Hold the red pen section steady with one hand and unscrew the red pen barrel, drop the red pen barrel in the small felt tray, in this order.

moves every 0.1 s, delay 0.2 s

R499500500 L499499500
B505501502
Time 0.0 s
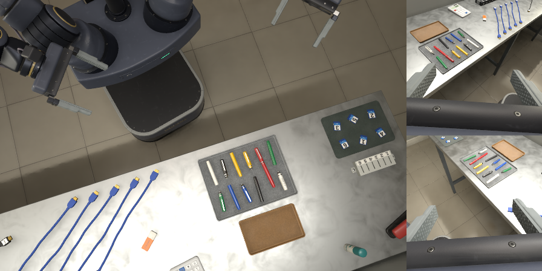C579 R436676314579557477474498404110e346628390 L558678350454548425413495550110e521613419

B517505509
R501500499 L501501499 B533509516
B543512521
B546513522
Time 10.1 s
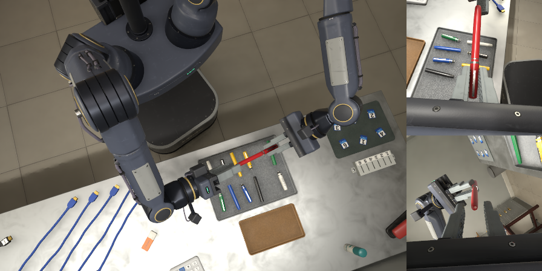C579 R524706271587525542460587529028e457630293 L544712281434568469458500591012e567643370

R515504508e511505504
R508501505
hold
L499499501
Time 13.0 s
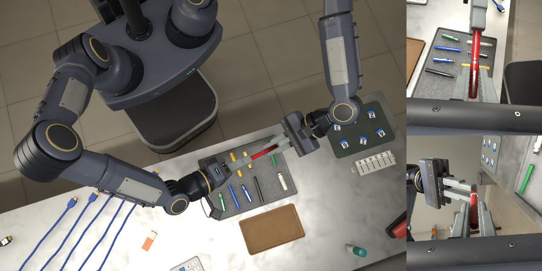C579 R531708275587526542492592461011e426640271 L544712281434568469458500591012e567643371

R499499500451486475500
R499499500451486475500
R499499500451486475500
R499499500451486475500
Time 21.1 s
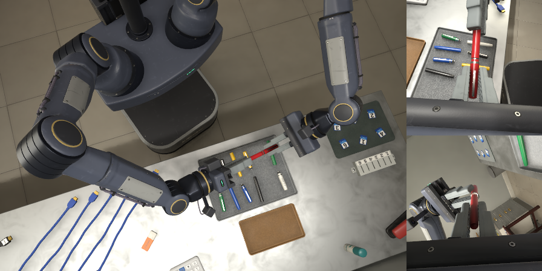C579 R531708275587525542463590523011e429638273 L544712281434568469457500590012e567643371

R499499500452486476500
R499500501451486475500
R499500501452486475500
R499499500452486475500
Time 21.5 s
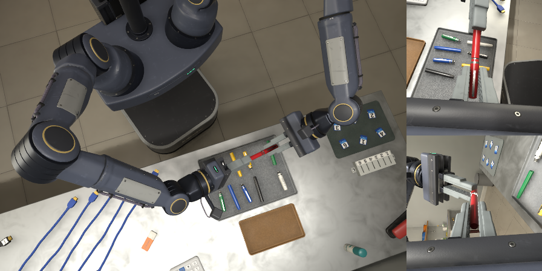C579 R531708275587526543497588452011e424641270 L544712281434568469457500590012e567643371

R499499500452486476500
R499499500451486476500
R499499501450486475500
R499499501452486475500
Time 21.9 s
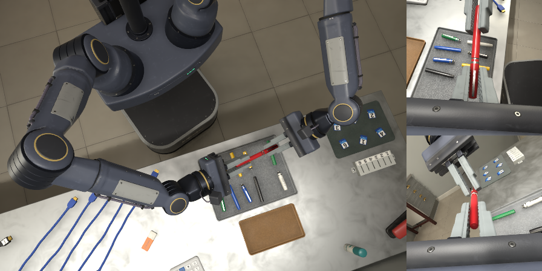C579 R531708275587526543535530411011e420645268 L544712281434568469457500590012e567643371

R499499500452486475500e487518491
R499499500452486476500
R499499500451486475500
R499499500451486475500
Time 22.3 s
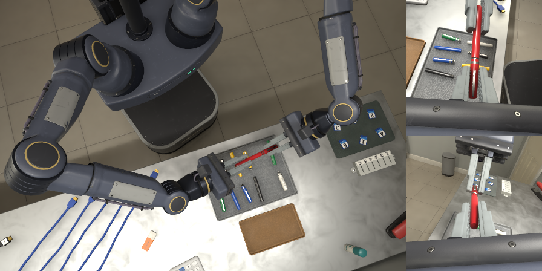C579 R530708275587525542549444433011e415651264 L544712281434568468457500590012e567643371

R499499500451486476500
R499499500451486476500
R499499500452486476500
R499499500452486476500
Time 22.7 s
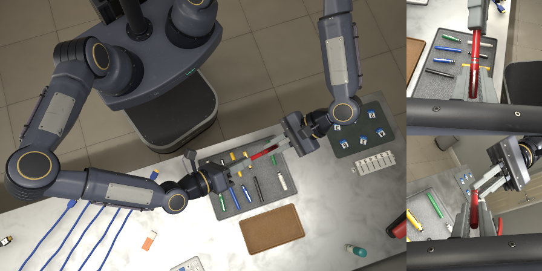C579 R530708275587526542532406491011e410658262 L544712281433568468457500590012e567643371

R499499500452486476500
R499499501451486475500
R499499500452486476500
R499499500451486475500
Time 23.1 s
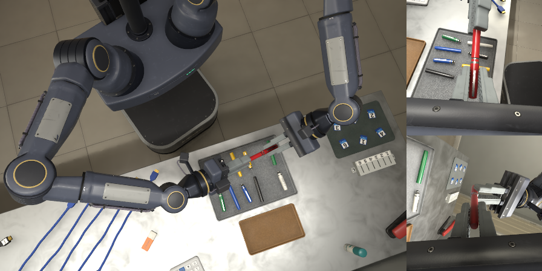C579 R530708275587525542494420560011e406667259 L544712281433567468457500590012e567643371

R499499500452486476500
R499499501452486476500
R499499501451486475500
R499499501451486475500
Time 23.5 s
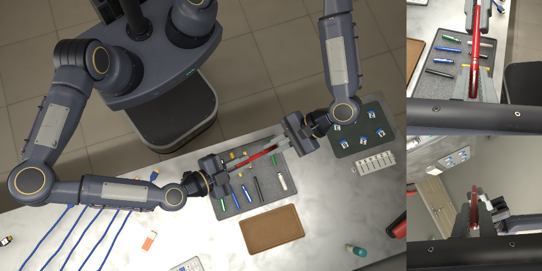C579 R530708274587525542460486591011e403677258 L544712281433567468457500590012e567643371

R499499500451486475500
R499499500451486476500
R499499500452486476500
R499499501451486475500
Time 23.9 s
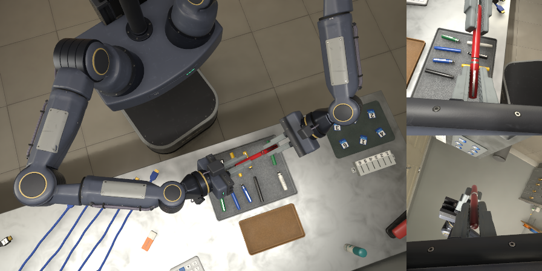C579 R530708274587525542452561562011e401688257 L544712281433568469457500590012e567643371

R499499501458488479500
R499499500476493487500
R499499500493498496500
hold
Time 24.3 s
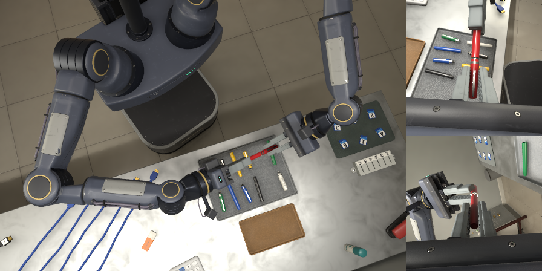C579 R530708274587525543472596500011e401697258 L544712281433568469457500590012e567643371

hold
R499499501500500500514
R499499501500500500510
hold
R499499501501501500500
hold
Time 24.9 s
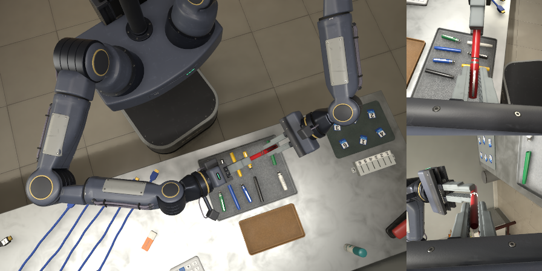C579 R530708274587525543473596498011e401698258 L544712281433568469457500590012e567643371

hold
R499499501506501503500
R500499501524507512500
R500499501541512520500
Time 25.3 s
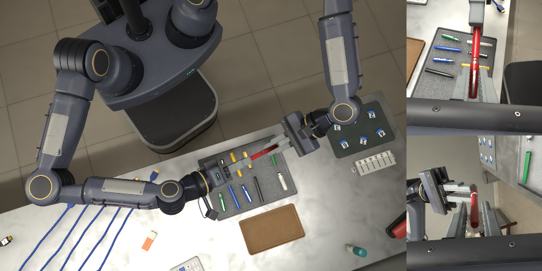C579 R530708274587525542473596499021e401697258 L544712281434568469457500590012e567643371

R500499502548514524500
R499499501548514524500
R499499501549514524500
R500499501549514524500
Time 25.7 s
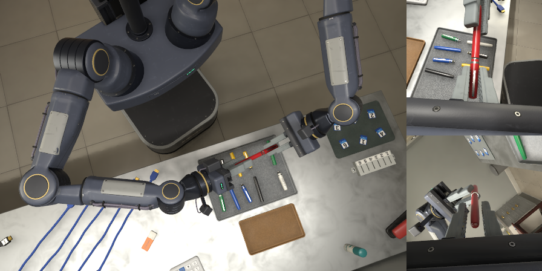C579 R530708274587525542453569555021e401687257 L544712281434568469457500590012e567643371

R500499501549514524500
R500499501549514524500
R499500501548514524500
R499500501548514524500
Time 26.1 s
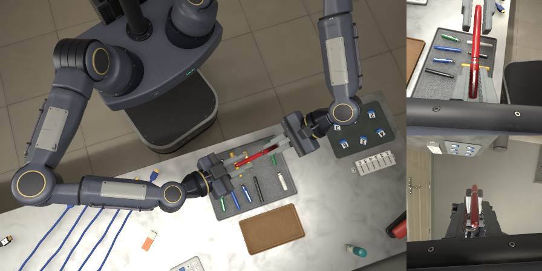C579 R530708274587525542460486591021e403677258 L544712281433568469457500590012e567643371

R500499501549514524500
R500499501549514524500
R500499501548513524500
R499499501548514524500
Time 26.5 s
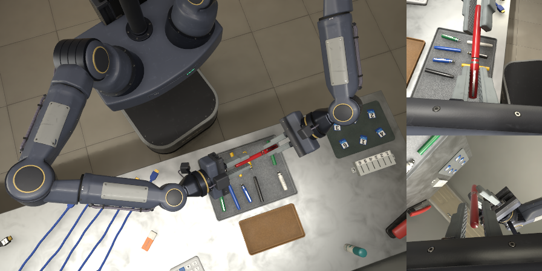C579 R530708274587525542490425566021e406667259 L544712281433568469457500590012e567643371

R500499501549514524500
R500499501549514524500
R500499501548514524500
R499499501548514524500
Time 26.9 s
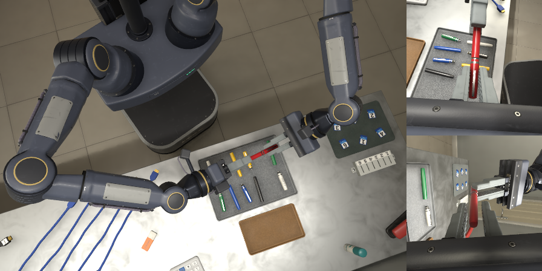C579 R530708275587525542528404499021e410657262 L544712281433568469457500590012e567643371

R499500501548514524500
R499500501549514524500
R500499501548514524500
R500499501548514524500
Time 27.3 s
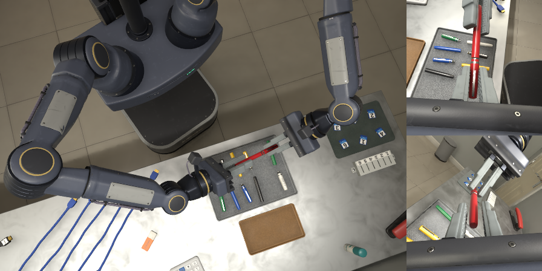C579 R530708274587525542549445432021e416650265 L544712281433568469457500590012e567643371

R500499501549514524500
R500499501549515524500
R500499501548515524500
R499500501549514524500
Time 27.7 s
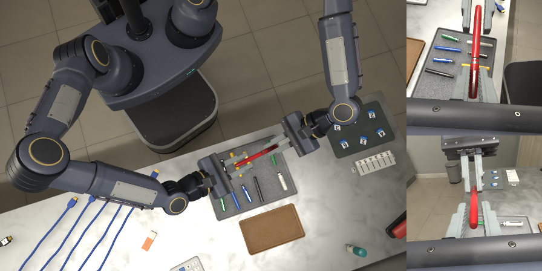C579 R530708274587525542538521410021e421644268 L544712281433568469457500590012e567643371

R499500501549514524500
R499499501548514524500
R500499501548514524500
R500500501549514524500
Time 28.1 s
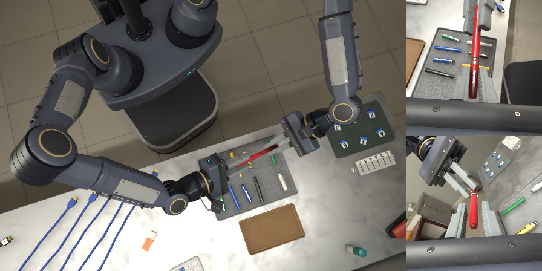C579 R530708275587525542503584445021e425640271 L544712281433568469457500590012e567643371

R500500501549514524500
R499499501543512521500
R499499501525507513500
hold
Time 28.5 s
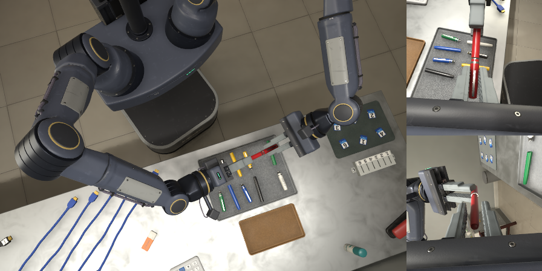C579 R531708275587525542466593516021e429638273 L544712281433568469457500590012e567643371

hold
R499499500500500500479
hold
hold
hold
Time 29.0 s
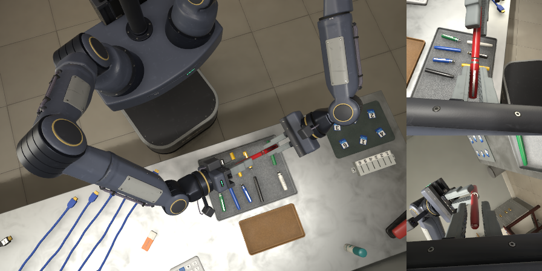C579 R531708274587525542460587530021e430637274 L544712281433568469457500590012e567643371

R500499501
hold
R500499501494498496500
R499499501476493487500
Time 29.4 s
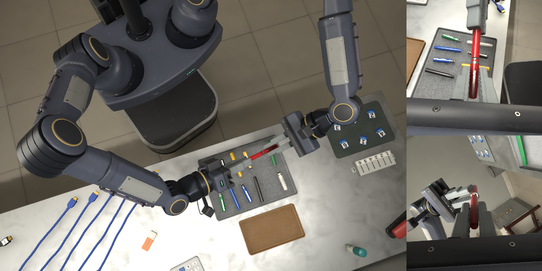C579 R531708274587525543460587530011e430637274 L544712281434568469457500590012e567643371

R499499501459489479500e491507493
R499499501453487476500
R499499501452486476500
R499499501452486476500
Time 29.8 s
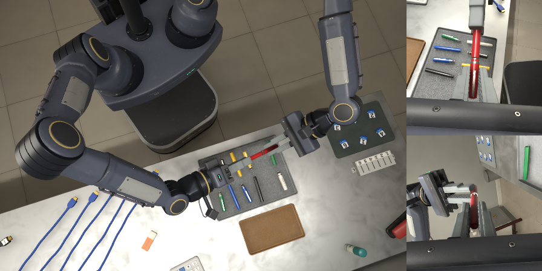C579 R530708275587525542483596478011e427639272 L544712281434568469457500591012e567643371

R499499501451486475500
R499499500451486475500
R499499500451486475500
R499499500452486476500e488514491
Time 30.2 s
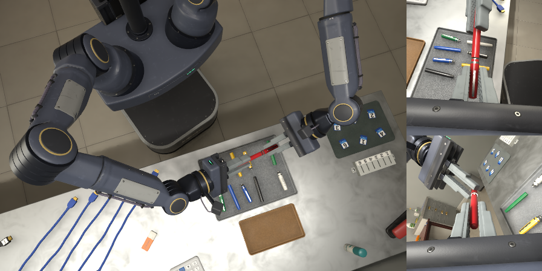C579 R530708275587525542518564425011e423642269 L544712281434568469457500590012e567643371

R499499500451486475500
R499499500451486475500
R499499500452486476500
R499499501450486475500
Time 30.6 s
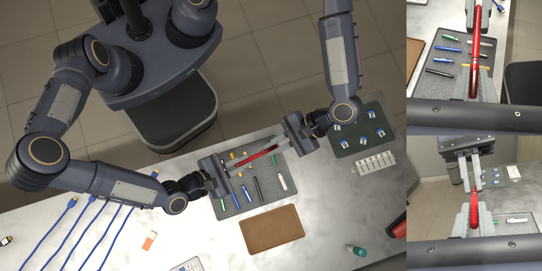C579 R530708275587525542547481414011e417647266 L544712281434568469457500590012e567643371

R499500500452486475500
R499499500452486476500
R499499500451486476500
R499499500451486476500
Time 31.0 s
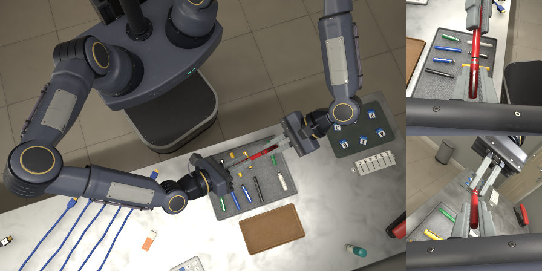C579 R530708275587525542544422455011e412654263 L544712281434568468457500590012e567643371

R499499500452486476500
R499499500452486475500
R499499500451486475500
R499499500450486475500
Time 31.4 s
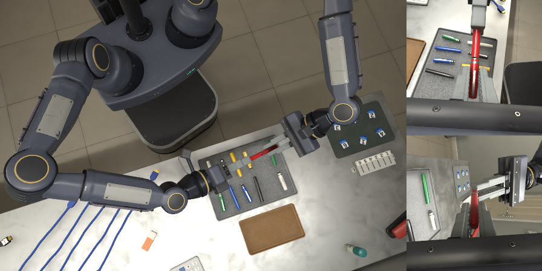C579 R530708275587525542510407536011e408662261 L544712281433567468457500590012e567643371

R499499500450486475500
R499499500452486476500
R499499500452486476500
R499499501451486475500
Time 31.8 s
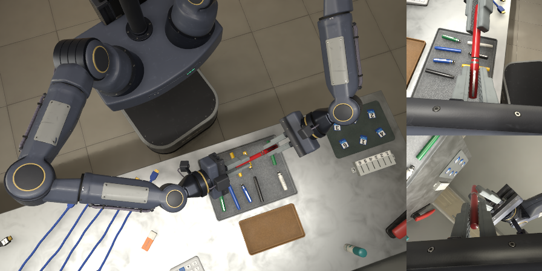C579 R530708274587525542475449582011e404671259 L544712281433567468457500590012e567643371

R499499501451486475500
R499499501451486476500
R499499500452486476500
R499499500453486476500
